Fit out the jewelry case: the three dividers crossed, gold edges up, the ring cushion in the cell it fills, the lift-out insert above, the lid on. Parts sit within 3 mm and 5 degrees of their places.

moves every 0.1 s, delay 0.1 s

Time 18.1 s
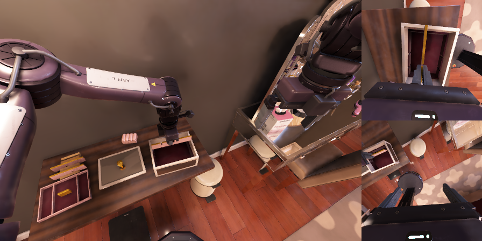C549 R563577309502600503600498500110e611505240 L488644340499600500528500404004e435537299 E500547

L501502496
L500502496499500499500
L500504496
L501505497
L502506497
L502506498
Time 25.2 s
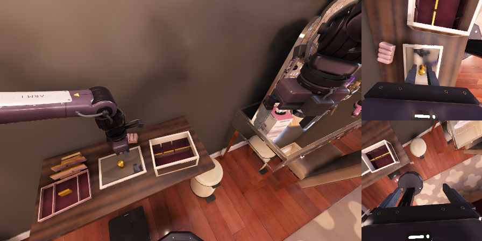C549 R563577310502600503600498501110e612505241 L438648329501600500534500406026e393543279 E500547

L440502484
L440505483500498501500
L442505485500498501500
L446506486499497501500e491513483
L452508486
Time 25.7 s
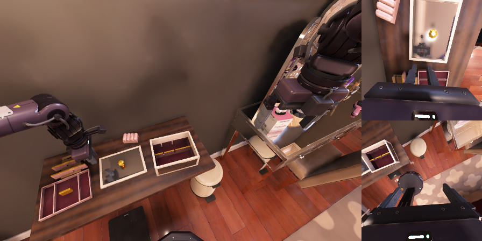C549 R564577310502600503600498501110e613505242 L405650322500600500538500407026e378549257 E500547

L459509487500498500500
L464508489500498500500
L470509489499498501500
L477509491500497501500
L484508493
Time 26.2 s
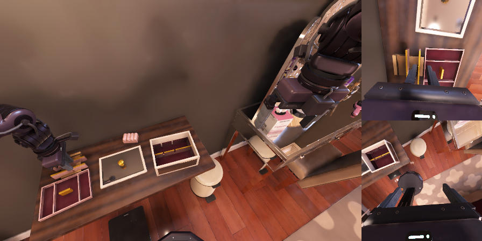C549 R564577311502600502600498501110e613505242 L382654317500600500541500409026e374554246 E500547

L489506494
L494504495499499500500
L499503496
hold
hold
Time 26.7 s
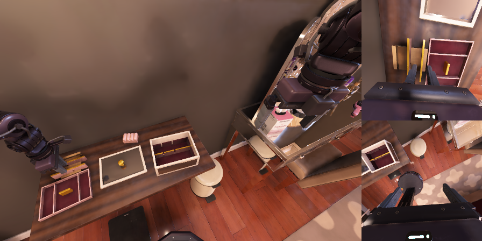C549 R564577311502600502600498501110e613505242 L376658316500600500543500410026e374555245 E500547

L502500496
L502502496
L502504496
L502508496
L501512496
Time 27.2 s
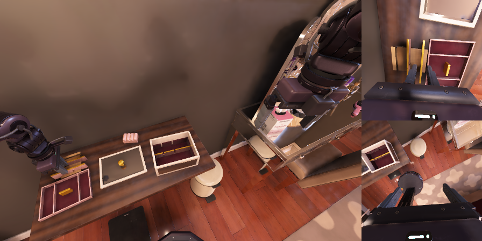C549 R564577311502600502600498501110e613505242 L376659316500600500543500410026e374555245 E500547

L501513496
L501512496
L502509496
L502506496
hold
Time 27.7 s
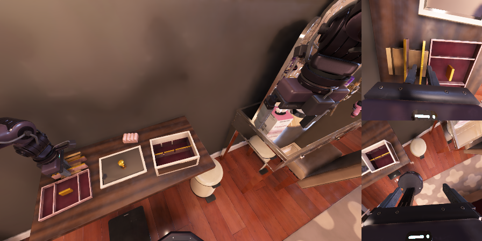C549 R564577311502600502600498501110e613505242 L376665316500600500543500410026e374556248 E500547

hold
hold
L501500496500500500474
hold
hold
L501499496
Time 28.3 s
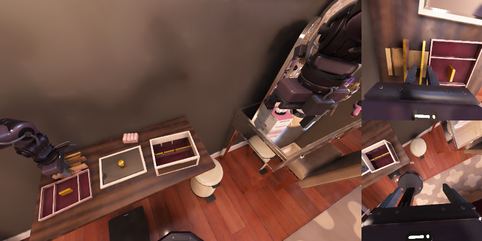C549 R564577311502600502600498501110e613505242 L376666316500600500543500410026e374556248 E500547

hold
hold
hold
hold
L502497496
L502493496
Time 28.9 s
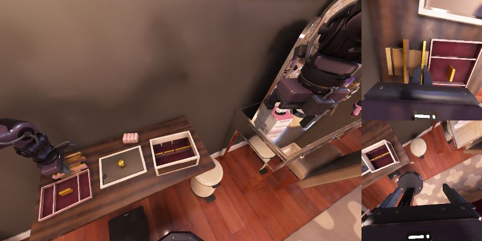C549 R564577311502600502600498501110e613505242 L376666316500600500543500410004e374556248 E500547

L502486496500499500500
L503477497
L506468497499496500500
L510460498499492500500
L516459499499488500500
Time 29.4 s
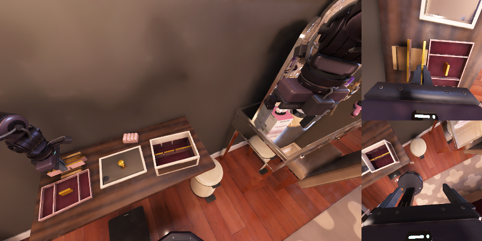C549 R564577311502600502600498501110e613505242 L376658316500600501544501410004e373555243 E500547

L523464500499485499500
L529473502499484499500
L535482503499484500500
L542490504499484500500
L547496505500484500500
